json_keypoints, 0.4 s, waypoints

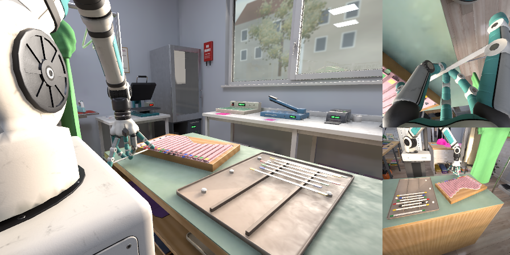R 360 480 39, 3 1 -100, -30 95 0, 10, tips 0 -13 147, 106 -34 135, 8 10 147, -7 10 147, -105 -34 136. Base. Camera 100 -234 299, 62 75 -21, 77 -64 -2
{"arm": {"points": [356.0, 479.2, 159.0, 364.2, 466.3, 39.0, 355.3, 494.5, 39.0], "thumb": [0.0, -13.0, 147.0], "index": [105.7, -34.1, 135.0], "middle": [8.1, 10.3, 146.8], "ring": [-7.1, 10.0, 147.3], "little": [-105.0, -34.0, 136.1]}, "base": [0.0, 0.0, 0.000]}

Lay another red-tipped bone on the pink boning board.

{"arm": {"points": [406.7, 494.0, 160.6, 413.4, 485.7, 40.7, 407.4, 504.7, 40.7], "thumb": [0.0, -10.4, 145.4], "index": [105.5, -33.9, 135.2], "middle": [7.6, 8.3, 145.8], "ring": [-6.0, 7.8, 146.2], "little": [-108.2, -35.2, 133.2]}, "base": [0.0, -0.4, -0.001]}
